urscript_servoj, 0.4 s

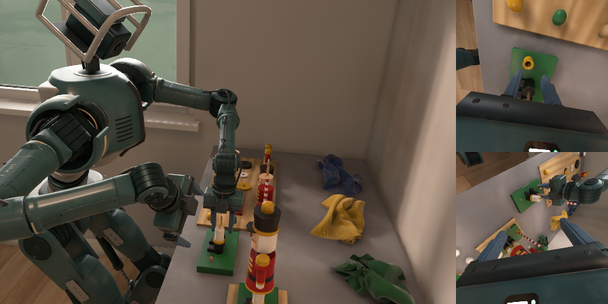R joints 132 100 -126 126 -63 65 -145, 356 -284 978, 26 63 -73, 10 73 67, 110. L joints 83 7 -104 90 83 -75 -7, 403 -38 789, 0 0 -100, 100 -3 0, 39. Torso joints 344. Base. Camera 500 -1062 1501, -8 91 -41, 99 11 5
servoj([2.3038, 1.7427, -2.1945, 2.1959, -1.1040, 1.1426, -2.5269]) # right
rq_move(0) # right
servoj([1.4459, 0.1253, -1.8150, 1.5719, 1.4431, -1.3129, -0.1176]) # left
rq_move(165) # left
set_torso([0.344])
set_base([0.000, 0.000, 0.0000])

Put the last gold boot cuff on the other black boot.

servoj([2.3038, 1.7423, -2.1943, 2.1960, -1.1042, 1.1426, -2.5261]) # right
servoj([1.5148, 0.4418, -1.8469, 1.8354, 1.4392, -1.2943, -0.1763]) # left
rq_move(142) # left
